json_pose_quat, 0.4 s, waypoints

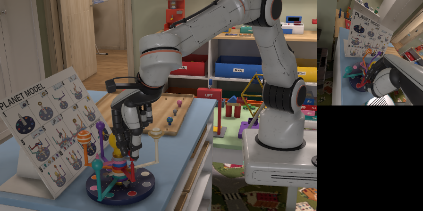R 489 431 156, -3 4 -100, 64 -77 -5, 10, tips 21 50 177, 34 80 178, 9 82 179, -14 61 79, -31 59 72. Base. Camera 268 1311 590, 16 -93 -33, -99 -16 -2
{"arm": {"position": [0.489, 0.431, 0.156], "rotation": [0.026, -0.940, -0.340, 0.009], "gripper": 0.010, "thumb": [0.021, 0.050, 0.177], "index": [0.034, 0.080, 0.178], "middle": [0.009, 0.082, 0.179], "ring": [-0.014, 0.061, 0.079], "little": [-0.031, 0.059, 0.072]}, "base": [0.000, 0.000, 0.000]}

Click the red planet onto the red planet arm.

{"arm": {"position": [0.489, 0.430, 0.145], "gripper": 0.000, "thumb": [0.021, 0.062, 0.174], "index": [0.033, 0.075, 0.176], "middle": [0.009, 0.074, 0.175], "little": [-0.030, 0.059, 0.072]}}
